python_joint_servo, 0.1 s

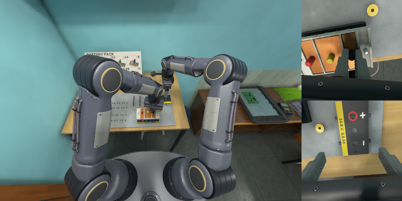R joints -9 50 5 74 -27 63 -64, 568 -116 139, 0 0 -100, 100 1 0, 94. L joints -38 51 -8 97 -15 44 30, 422 -32 96, -1 0 -100, -24 -97 0, 10. Torso joints 538. Base. Camera 47 -3 742, 58 -2 -81, -3 -100 0
right.servo_j([-0.151, 0.875, 0.094, 1.299, -0.471, 1.094, -1.125])
right.gripper.move(0.094)
left.servo_j([-0.671, 0.891, -0.146, 1.697, -0.256, 0.770, 0.525])
left.gripper.move(0.010)
torso.move(0.538)
base.move(0.000, 0.000, 0.000)

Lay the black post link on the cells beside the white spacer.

left.servo_j([-0.671, 0.893, -0.145, 1.695, -0.255, 0.770, 0.526])
left.gripper.move(0.020)
